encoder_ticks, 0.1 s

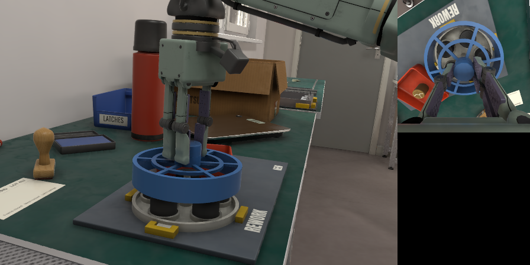R joints -95 111 75 88 69 105 -168, 578 372 103, 1 0 -100, 20 98 0, 35. Torso joints 519. Camera 285 819 247, 51 -83 -23, -84 -54 6
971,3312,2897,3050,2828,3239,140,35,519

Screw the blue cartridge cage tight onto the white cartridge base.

967,3303,2905,3066,2834,3227,135,0,519
